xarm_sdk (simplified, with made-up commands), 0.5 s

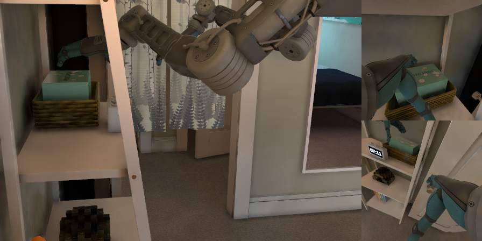R 220 -500 1087, -4 26 -97, 100 1 -4, 96, tips 15 -36 106, 21 130 107, 4 130 108, -13 131 104. L 526 -237 1131, 17 -56 -81, -98 -1 -20, 96, tips 15 36 106, 21 -130 107, 4 -131 108, -13 -131 104. Base. Camera 461 968 1341, -15 -94 -30, -99 15 2
right.set_servo_cartesian([220.1, -500.3, 1087.3, -177.6, -14.9, 89.7])
right.set_gripper_position(850)
right.move_thumb(15.2, -36.3, 105.8)
right.move_index(20.9, 129.9, 106.6)
right.move_middle(3.8, 130.4, 108.3)
right.move_ring(-12.7, 131.1, 104.4)
left.set_servo_cartesian([525.6, -237.3, 1130.9, -165.9, -33.4, -97.6])
left.set_gripper_position(850)
left.move_thumb(14.8, 36.3, 106.1)
left.move_index(21.0, -129.7, 107.2)
left.move_middle(3.8, -130.6, 108.5)
left.move_ring(-12.7, -130.8, 104.3)
base.move(0.0, 0.0, 0.0)

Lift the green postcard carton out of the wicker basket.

right.set_servo_cartesian([220.2, -500.3, 1087.5, -177.6, -14.9, 89.7])
right.move_thumb(15.2, -35.9, 106.4)
right.move_index(20.9, 130.3, 107.1)
right.move_middle(3.9, 130.4, 108.2)
right.move_ring(-12.6, 130.9, 104.8)
left.set_servo_cartesian([579.0, -241.4, 1120.5, -167.8, -34.0, -97.0])
left.move_thumb(15.5, 36.5, 106.4)
left.move_index(21.0, -129.7, 106.9)
left.move_middle(3.9, -130.7, 108.4)
left.move_ring(-12.6, -130.4, 104.2)
